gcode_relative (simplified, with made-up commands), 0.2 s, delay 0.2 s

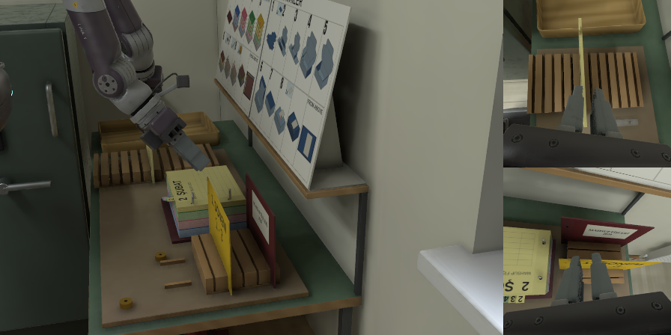R 516 -211 973, 64 -17 -75, 14 -93 34, 16. L 446 216 977, 9 55 -83, 98 -21 -4, 15. Base. Camera 374 -1288 1391, 21 91 -37, 97 -23 -2

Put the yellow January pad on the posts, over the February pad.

T2 G91 G1 X-0.5 Y2.6 Z-2.5 A-2.4 B-0.4 C2.7 S15.5
